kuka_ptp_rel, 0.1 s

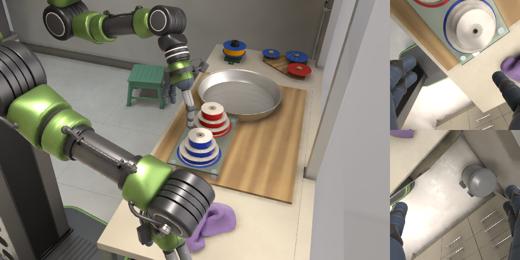R joints -1 41 39 17 -111 26, 645 -184 135, 10 -1 -100, 91 -41 9, 126, tips 0 -75 146, 12 74 147, -12 74 147. L joints 1 -12 120 21 -74 148, 439 190 190, 0 0 -100, 85 -52 0, 102, tips 0 60 145, 12 -59 147, -12 -59 146. Torso joints 828. Base. Camera 868 -524 779, -37 70 -62, 87 49 4

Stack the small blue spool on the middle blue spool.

L: PTP_REL {A1 -0.06, A2 -0.05, A3 0.12, A4 -0.05, A5 -0.05, A6 0.08}
